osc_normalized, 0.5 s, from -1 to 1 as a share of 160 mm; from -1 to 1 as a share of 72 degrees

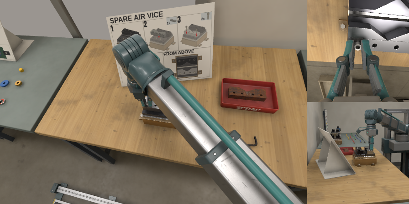R 643 -475 124, -1 0 -100, -99 -15 1, 11. Base. Camera 480 -184 638, 23 -48 -84, -96 -24 -12

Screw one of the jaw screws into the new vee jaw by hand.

[0.000, 0.000, 0.000, -0.004, -0.001, -0.819, 1.00, 0.000, 0.000, 0.000]
